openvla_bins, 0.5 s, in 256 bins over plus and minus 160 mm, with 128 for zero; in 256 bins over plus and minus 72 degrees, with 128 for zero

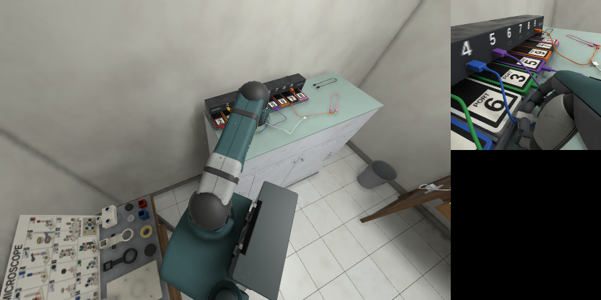R 204 -214 1088, -29 1 96, 88 -39 27, 2, tips 16 35 106, 18 58 108, 6 45 63. Base. Head -66 55. Camera 784, 0 -57 -82

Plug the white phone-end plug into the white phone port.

124 128 128 128 127 127 0 128 128 128 127 129 129 128 128 128 128 128 128 128 128
